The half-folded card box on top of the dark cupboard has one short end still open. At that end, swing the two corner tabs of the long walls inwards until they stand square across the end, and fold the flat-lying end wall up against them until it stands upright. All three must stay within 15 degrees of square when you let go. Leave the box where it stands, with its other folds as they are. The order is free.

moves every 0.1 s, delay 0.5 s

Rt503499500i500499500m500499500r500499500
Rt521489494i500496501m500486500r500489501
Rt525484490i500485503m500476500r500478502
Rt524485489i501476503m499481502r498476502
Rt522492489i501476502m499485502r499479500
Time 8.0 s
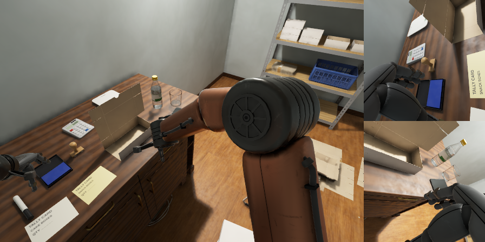C542 R481636361500600500483500599080t513490603i518589604m503590605r489590602e529540297 L386629328499600501518501402081t513510603i518411604m503411605r489410602e413536249

Rt523498489i500478499m500486501r500481499
Rt523501488i499481498m501484499r501483498
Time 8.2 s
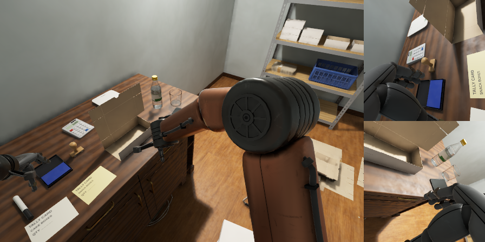C542 R481636361500600500483500599080t523485602i518586605m503583606r489584603e529540297 L386629328499600501518501402081t513510603i518411604m503411605r489410602e413536249

Rt523503487m501484498
Rt521504485
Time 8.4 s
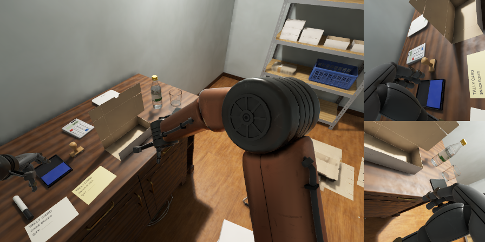C542 R481636361500600500483500599080t538475594i518571608m503569606r488568604e529540297 L386629328499600501518501402081t513510603i518411604m503411605r489410602e413536249

Rt517504486i500497499
Rt517503481
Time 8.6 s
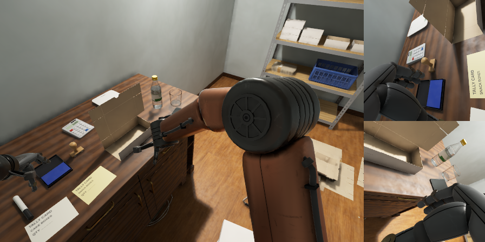C542 R481636361500600500483500599075t549475590i519561607m503564607r488560604e529540297 L386629328499600501518501402081t513510603i518411604m503411605r489410602e413536249

hold
hold
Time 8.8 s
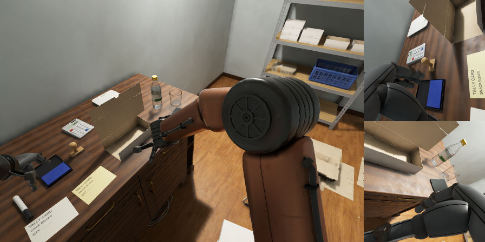C542 R481636361500600500483500599062t563477583i518551606m503553606r489550603e529540297 L386629328499600500518501402081t513510603i518411604m503411605r489410602e413536249

Lt501500500i500499500
Lt517490502i501494498m500497500r500499500
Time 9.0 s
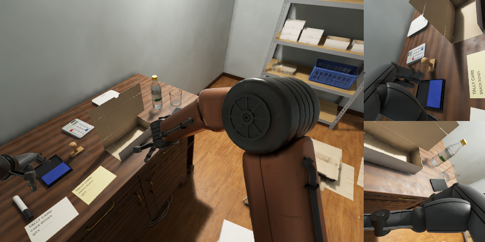C542 R481636361500600500483500599055t575481575i518548606m504548606r489549602e529540297 L386629328499600500518501402081t513510603i518411604m503411605r489410602e413536249

Lt542465496i502486493m500488497r499493498
Lt550439481i504474483m500473491r498487494
